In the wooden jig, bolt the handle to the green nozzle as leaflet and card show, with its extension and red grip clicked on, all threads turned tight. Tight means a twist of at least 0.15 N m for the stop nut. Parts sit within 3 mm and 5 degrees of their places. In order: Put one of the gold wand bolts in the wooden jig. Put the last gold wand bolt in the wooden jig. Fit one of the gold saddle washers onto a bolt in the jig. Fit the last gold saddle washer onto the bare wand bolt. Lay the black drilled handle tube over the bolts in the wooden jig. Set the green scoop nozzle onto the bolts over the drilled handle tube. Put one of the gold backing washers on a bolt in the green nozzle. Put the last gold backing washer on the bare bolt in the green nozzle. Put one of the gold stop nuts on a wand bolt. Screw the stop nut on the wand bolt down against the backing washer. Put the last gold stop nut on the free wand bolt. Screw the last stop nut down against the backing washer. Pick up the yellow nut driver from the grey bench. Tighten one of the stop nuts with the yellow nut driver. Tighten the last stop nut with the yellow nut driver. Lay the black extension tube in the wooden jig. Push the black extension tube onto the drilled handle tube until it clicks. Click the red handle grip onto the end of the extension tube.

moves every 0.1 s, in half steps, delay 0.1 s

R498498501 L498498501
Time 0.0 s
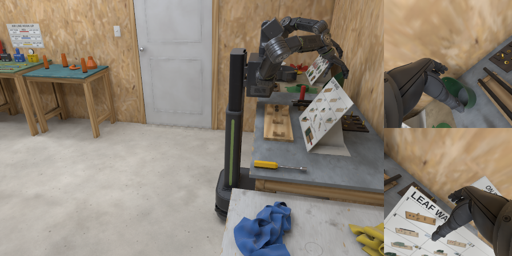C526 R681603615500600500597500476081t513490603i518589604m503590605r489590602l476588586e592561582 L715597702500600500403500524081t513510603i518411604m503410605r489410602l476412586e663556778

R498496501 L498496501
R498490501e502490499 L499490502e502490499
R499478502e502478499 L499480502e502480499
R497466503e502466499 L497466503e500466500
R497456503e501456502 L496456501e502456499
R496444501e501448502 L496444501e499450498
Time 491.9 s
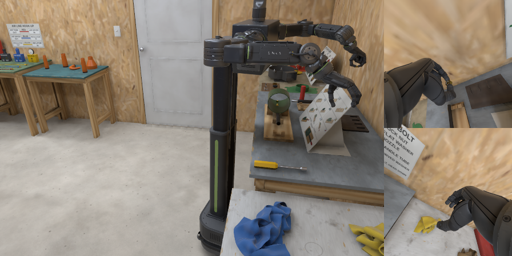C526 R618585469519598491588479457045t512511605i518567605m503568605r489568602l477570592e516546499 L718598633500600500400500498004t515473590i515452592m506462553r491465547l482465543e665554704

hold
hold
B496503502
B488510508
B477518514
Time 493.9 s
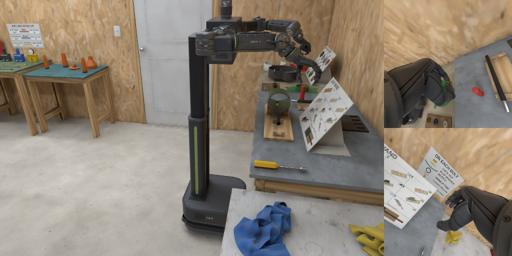C526 R616585539520598495595479477045t512511605i518567605m503568605r489568602l477570592e510546545 L678598720500600500403500476004t514473590i515452591m506462553r491464547l482465543e611553777

hold
hold
hold
hold
hold
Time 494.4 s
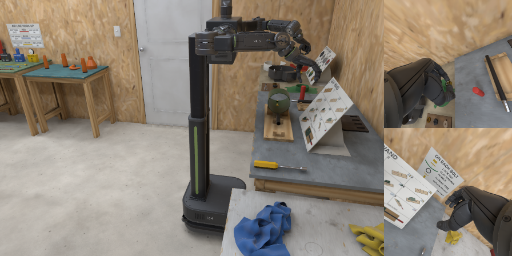C526 R616585540520598495595479477045t512511605i518567605m503568605r489568602l477570592e509546545 L678597720500600500403500476004t514473590i515452591m506462553r491464547l482465543e611553778

Lt502494498
hold
hold
L484510516498514496500
L473522531498526494500
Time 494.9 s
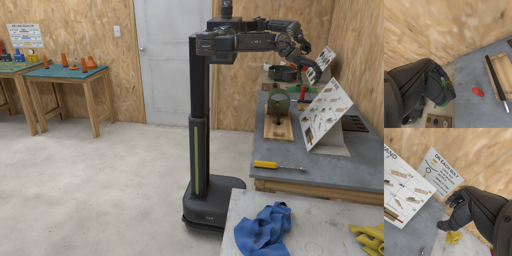C526 R616585539520598495595479477045t512511605i518567605m503568605r489568602l477570592e510546545 L678598720500600500403500477004t515473591i515452591m506462553r491464547l482465543e611553777

L461532543498538492500
L457536547498542490500
L453540549498544490500
L453540549498544490500
L453542551498544490500
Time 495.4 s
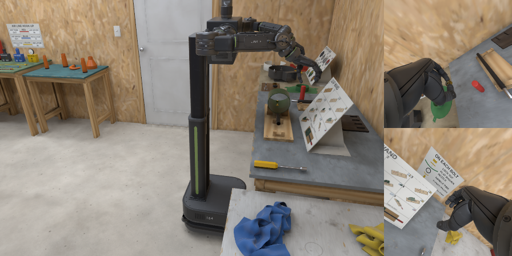C526 R616585539520598495595479477045t512511605i518567605m503568605r489568602l477570592e510546545 L670605729506600498400506505004t515473591i515452591m506462553r491464547l482465543e597554788

L453542551500542490500
L451546551500542490500
L451548551500542490500
L449554547500544490500
L449558543502544492500
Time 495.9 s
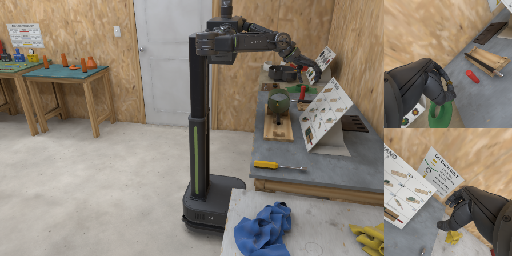C526 R616585539520598495595479477045t512511605i518567605m503568605r489568602l477570592e510546545 L661615739512599495408513536004t515473591i515452591m506462553r491464547l482465543e579552795

L449568531504544492500
L453574519504542492500
L458582495504542492500
L467584473506542492500
L477580451506542494500
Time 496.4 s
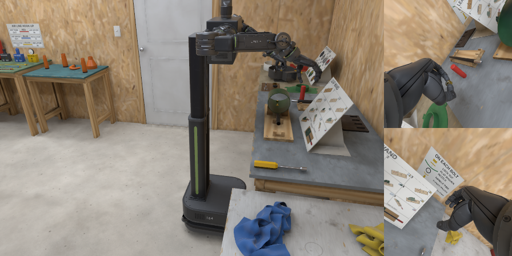C526 R616585539520598495595479477045t512511605i518567605m503568605r489568602l477570592e510546545 L651631743516598492425517564004t515473591i515452591m506462553r491464547l482465543e574551796

L484574434508542494500
L488566422506540496500
L488558414506538498500
L483546408506536500500
L479536407508534500500e559536470
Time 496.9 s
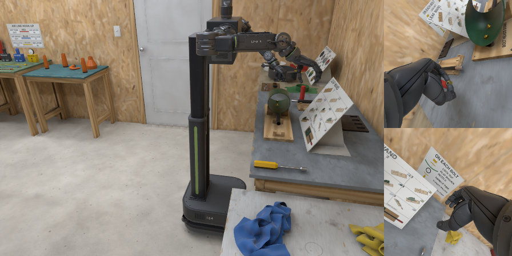C526 R616585539520598495595479477045t512511605i518567605m503568605r489568602l477570592e510546545 L648646728517598492448516584004t515474591i515452591m506462553r491464547l482465543e586559792

L473524403508532500500e555534468
L469514401508532502500e551536467
L465504401506530504500e545534469
L463496401506528504500
L461488403506524506500
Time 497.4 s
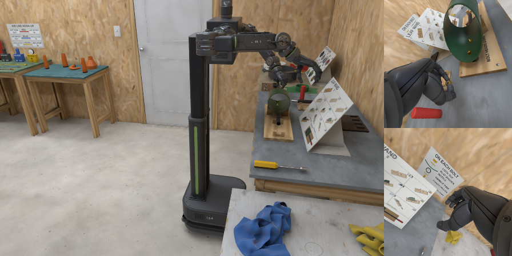C526 R616585539520598495595479477045t512511605i518567605m503568605r489568602l477570592e510546545 L642650707514599494469510595004t515474591i515452591m506462553r491464547l482465543e598567785

L459484403506524508500
L457482403506522508500
L457482403506520510500
L457488405506518512500
L459496405506516512500
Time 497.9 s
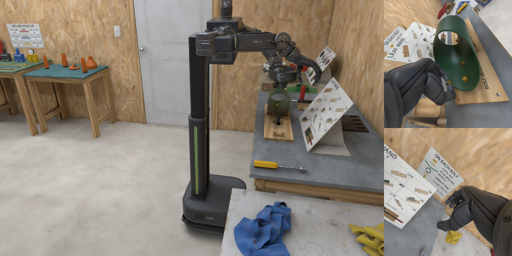C526 R616585539520598495595479477045t512511605i518567605m503568605r489568602l477570592e510546545 L633647686507600497485504599004t515474591i515452591m506462553r491464547l482465543e607574777

L466518411504512512500
L472540421502510508500
L478558441e526544437
L485560460500502502500
L491544480
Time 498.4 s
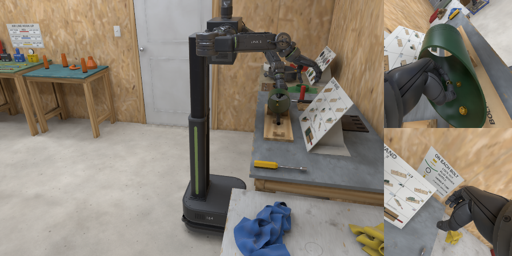C526 R616585539520598495595479477045t512511605i518567605m503568605r489568602l477570592e510546545 L627654669500600500493500600004t515474591i515452591m506462553r491464547l482465543e617583762

hold
hold
hold
hold
Lt499494497
hold
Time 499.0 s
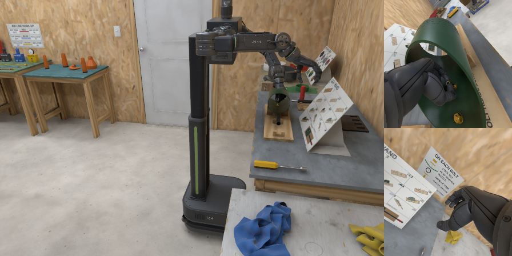C526 R616585539520598495595479477045t512511605i518567605m503568605r489568602l477570592e510546545 L626658667500600500492500600004t515474591i515452591m506462553r491464547l482465543e617586759

L498498504
hold
hold
hold
hold
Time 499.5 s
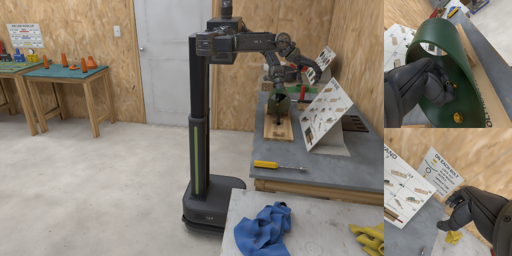C526 R616585539520598495595479477045t512511605i518567605m503568605r489568602l477570592e510546545 L626658667500600500492500600004t514474590i515452591m506462553r491464547l482465543e617586759

L498502502
L500506502
L500510502500502500500
L498512502
L498510502
L498510500
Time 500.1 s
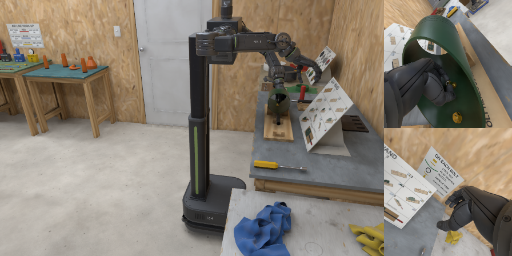C526 R616585539520598495595479477045t512511605i518567605m503568605r489568602l477570592e510546545 L627660667500600500493500600004t514474590i515452591m506462553r491464547l482465543e617586758

L498510502
L498510502
hold
L498504502
hold
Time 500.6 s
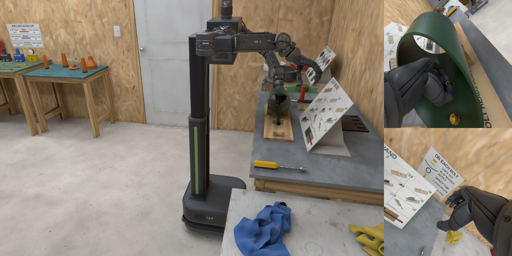C526 R616585539520598495595479477045t512511605i518567605m503568605r489568602l477570592e510546545 L627662667500600500493500600004t514474590i515452591m506462553r491464547l482465543e617587758

hold
Lt501496498i501502498m500500501r500500501l500500501
Lt500502500i500496500m500500502
Lt500503500i500495500r500501502l500501502
Lm500500502r500501502
Lt501502500m500500502
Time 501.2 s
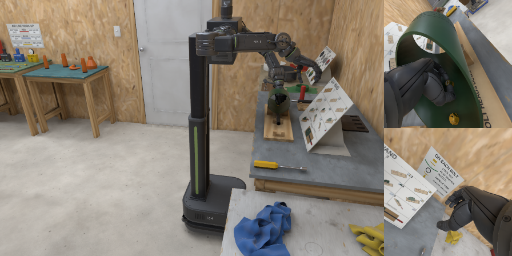C526 R616585539520598495595479477045t512511605i518567605m503568605r489568602l477570592e510546545 L627662667500600500493500600007t514475590i515449591m506462555r491464548l482465544e617587757

Lr500500502l501500501
Lt501499500i500501500m500500502l501500501
Lt500497499i500504499
Lt500493498i501509498l500500501
Lt500490497i501511497
Lt499492498m500500501r500500501
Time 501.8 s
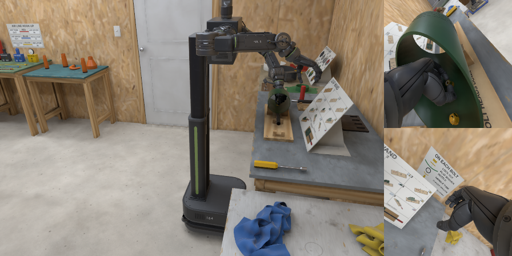C526 R616585539520598495595479477045t512511605i518567605m503568605r489568602l477570592e510546545 L627662667500600500493500600005t515474589i516451590m506463558r491465551l482466546e617587757

Lt499492498
Lt499492497i502508496
Lt498492497
Lt498491497i502509496
hold
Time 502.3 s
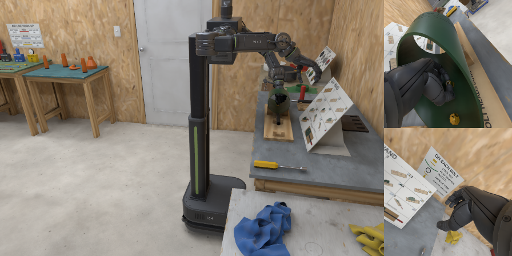C526 R616585539520598495595479477045t512511605i518567605m503568605r489568602l477570592e510546545 L627662667500600500493500600003t513473590i517452592m506463558r492465552l482466546e617587758

Lt499491497i501509496
Lt499490496
Li501509495l500500501
Lt496499500i503502499
Lt495501500i504499499
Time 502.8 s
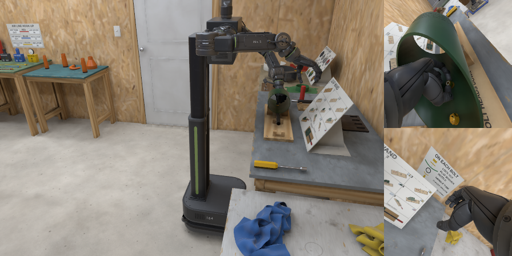C526 R616585539520598495595479477045t512511605i518567605m503568605r489568602l477570592e510546545 L627662667500600500493500600002t509472591i521453592m506463558r492465552l482466547e617587758

Lt496502500i503497500
L498498502t500503500i500496500
Lt505503500i496496500
Lt509503500i493496500
Lt509502500i493498500
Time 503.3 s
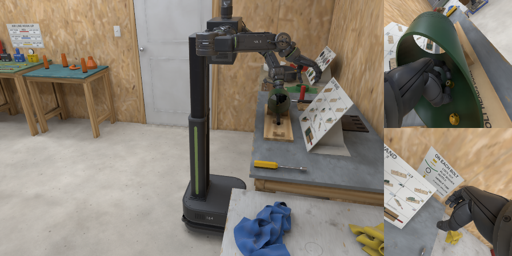C526 R616585539520598495595479477045t512511605i518567605m503568605r489568602l477570592e510546545 L627662667500600500493500600006t508475591i521449591m506463558r492465552l482466547e617587758

Lt506499499i496501499
Lt502495498i499507498
Lt501491497i501510497
Lt498491498i501510497
hold
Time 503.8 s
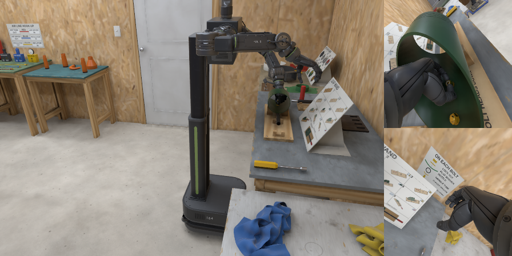C526 R616585539520598495595479477045t512511605i518567605m503568605r489568602l477570592e510546545 L627662667500600500493500600005t515474590i516451591m506463558r492465552l482466547e617587758

hold
Lt499491496
Li502509495
Lt500490496
Lt500490496i503509496
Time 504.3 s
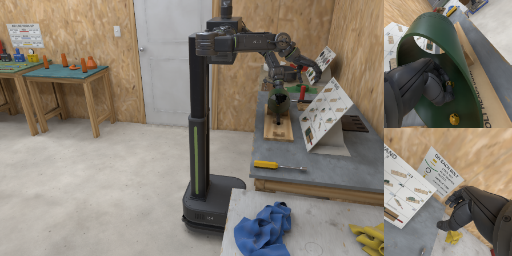C526 R616585539520598495595479477045t512511605i518567605m503568605r489568602l477570592e510546545 L626662667500600500493500600004t512473591i516452591m506463558r492465552l482466547e617587758

Lt499490496
Lt500490497
Lt498499500i501501500
Lt497501500i502498500
Lt497503500i503497500
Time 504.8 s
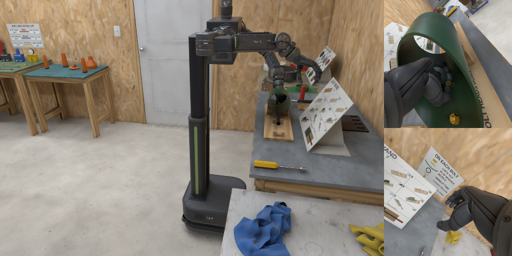C526 R616585539520598495595479477045t512511605i518567605m503568605r489568602l477570592e510546545 L627662667500600500493500600001t508472590i522454592m506463558r492465552l482466547e617587758

Lt498503500i501496500
Lt503503500i498496500
Lt507502500i494496500
Lt509502500i492497500
Lt506500499i494500499
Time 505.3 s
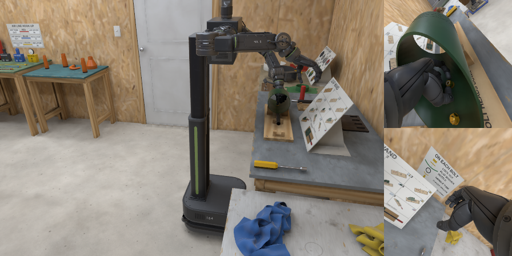C526 R616585539520598495595479477045t512511605i518567605m503568605r489568602l477570592e510546545 L627662667500600500493500600008t510475590i520448592m506463558r492465552l482466547e617587758

Lt503497499i497505499
Lt501492498i500509497
Lt501490498i502510497
Lt499492498i502509497
Lt499492497
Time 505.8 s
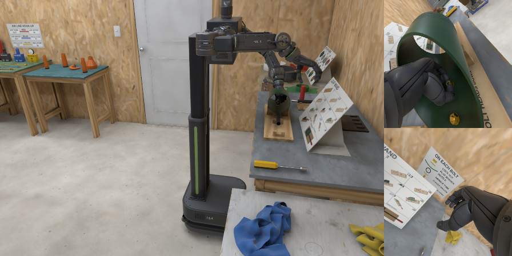C526 R616585539520598495595479477045t512511605i518567605m503568605r489568602l477570592e510546545 L627662667500600500493500600005t515474590i516451592m506463558r492465552l482466547e617587758

Lt499491496i501509495
Lt499491496
Lt499491496i501509495
Lt499490496
hold
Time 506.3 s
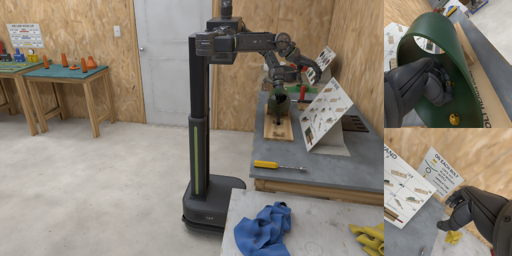C526 R616585539520598495595479477045t512511605i518567605m503568605r489568602l477570592e510546545 L626662667500600500493500600003t511473590i518452592m506463558r492465552l482466547e617587758

Lt501490497i500509496
hold
Lt497500500i502501499
Lt496502500i503497500
Lt497503500
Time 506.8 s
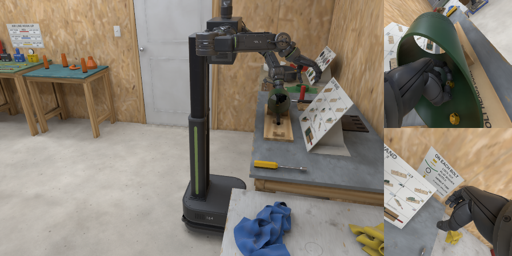C526 R616585539520598495595479477045t512511605i518567605m503568605r489568602l477570592e510546545 L627662667500600500493500600000t507471590i522454591m506463558r492465552l482466547e617587758

Lt501503500i500496500
Lt506503500i495496500
Lt509503500i492496500
Li493499500
Lt504498499i496503499
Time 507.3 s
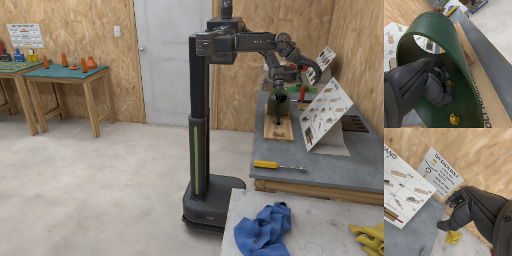C526 R616585539520598495595479477045t512511605i518567605m503568605r489568602l477570592e510546545 L627662667500600500493500600008t512476590i518448592m506463558r492465552l482466547e617587758

Lt502494499i500508498
Lt501490498i501510497
Lt499491498i501509497
Lt499492497i501509496
hold
Lt499491496i502509495
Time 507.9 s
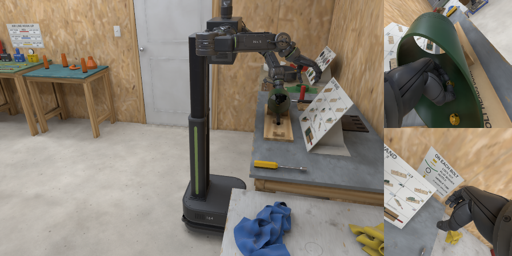C526 R616585539520598495595479477045t512511605i518567605m503568605r489568602l477570592e510546545 L626662667500600500493500600004t514474591i515451592m506463558r492465552l482466547e617587758

hold
hold
Lt499490496i502510495
Lt499490496
hold
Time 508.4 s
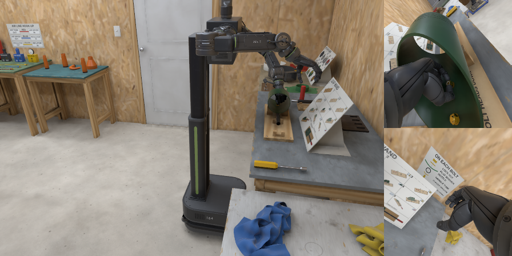C526 R616585539520598495595479477045t512511605i518567605m503568605r489568602l477570592e510546545 L626662667500600500493500600004t512473591i517451592m506463558r492465552l482466547e617587758

Lt498499500i503502499
Lt497501499i503499499
Lt497502499i503497499
Lt500502500i501497500
L498498502t503502500i498497500
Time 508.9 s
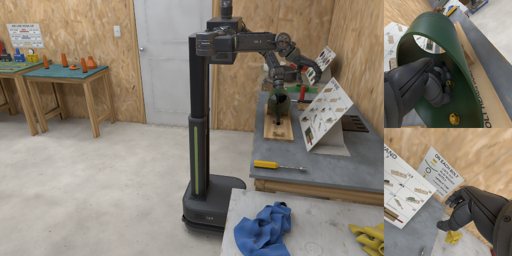C526 R616585539520598495595479477045t512511605i518567605m503568605r489568602l477570592e510546545 L627662667500600500493500600005t507474590i521450591m506463558r492465552l482466547e617587758

Lt506502500i495497500
Lt507502500i494498500
Lt505499500i496501500
Lt502496499i499506498
Lt501491498i501510497
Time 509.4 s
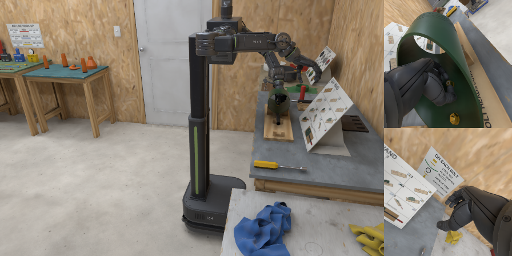C526 R616585539520598495595479477045t512511605i518567605m503568605r489568602l477570592e510546545 L627662667500600500493500600008t515476590i515448591m506463558r492465552l482466547e617587758

Lt500491498i501510497
Lt498492498
hold
Li502508496
hold
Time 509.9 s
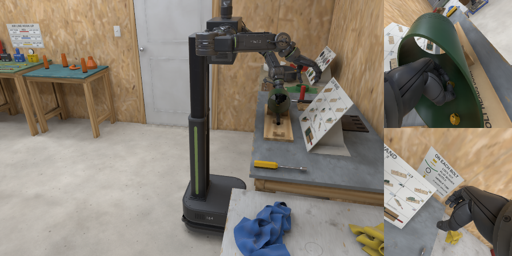C526 R616585539520598495595479477045t512511605i518567605m503568605r489568602l477570592e510546545 L626661667500600500493500600003t514473591i515452592m506463558r492465552l482466547e617587758

hold
hold
hold
Lt499492496
hold
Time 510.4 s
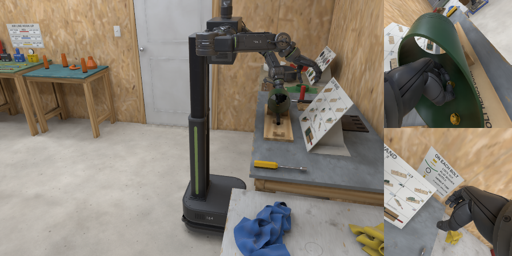C526 R616585539520598495595479477045t512511605i518567605m503568605r489568602l477570592e510546545 L627661667500600500493500600003t513473590i517452592m506463558r492465552l482466547e617587758

Lt498501500i502499499
Lt498503500i503496499
Li501496499
Lt500503500i499497500
Lt503502500i497498500
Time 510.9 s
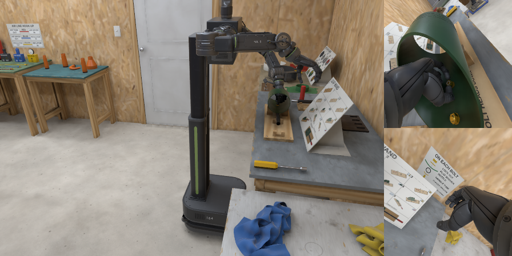C526 R616585539520598495595479477045t512511605i518567605m503568605r489568602l477570592e510546545 L627662667500600500493500600007t511475590i519448591m506463558r492465552l482466547e617587758

Lt504501500i496499500
Li497500500
Lt502497499i500504499
Lt501493498i501509498
Lt501490497i502511497
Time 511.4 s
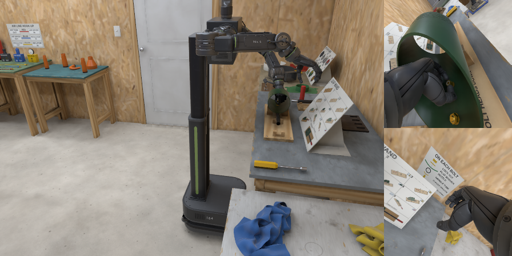C526 R616585539520598495595479477045t512511605i518567605m503568605r489568602l477570592e510546545 L627662667500600500493500600006t515475590i515449590m506463558r492465552l482466547e617587758

Lt498492498
hold
Li501508496
hold
hold
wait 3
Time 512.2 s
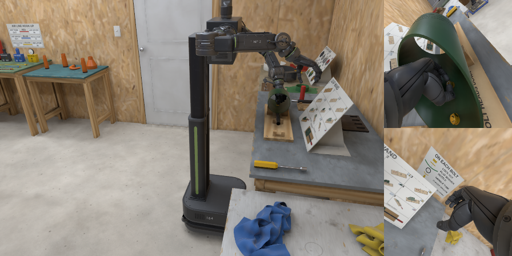C526 R616585539520598495595479477045t512511605i518567605m503568605r489568602l477570592e510546545 L626661667500600500493500600003t514473590i515451592m506463558r492465552l482466547e617587758

hold
Lt499501500i501500499
Lt499503500i501497499
Li501496499
Lt500503500
L498498502t501502500i499498500
Lt502501500
hold
